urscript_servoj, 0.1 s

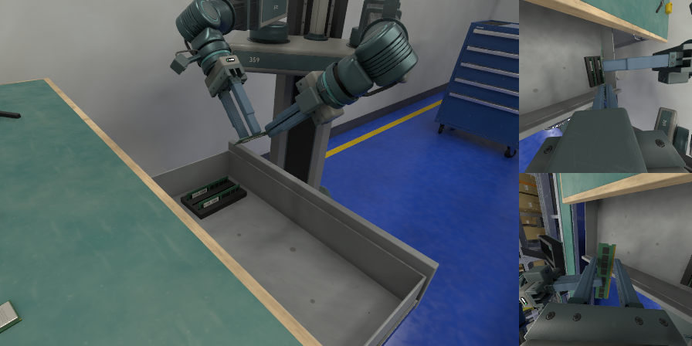R joints 14 49 63 41 -67 -156, 671 -179 970, 52 49 -70, -51 -48 -71, 31. L joints -13 133 172 45 -102 -24, 653 -135 972, -36 -62 -69, -51 -49 70, 2. Torso joints 649. Camera 1217 -140 1229, -84 -2 -54, -6 100 5
servoj([0.2469, 0.049, 0.063, 0.7074, -1.1780, -2.7204]) # right
rq_move(156) # right
servoj([-0.2230, 0.133, 0.172, 0.7798, -1.7851, -0.4158]) # left
rq_move(249) # left
set_torso([0.649])

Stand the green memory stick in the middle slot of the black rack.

servoj([0.2464, 0.049, 0.063, 0.7082, -1.1771, -2.7197]) # right
rq_move(105) # right
servoj([-0.2230, 0.133, 0.172, 0.7812, -1.7856, -0.4155]) # left
rq_move(255) # left
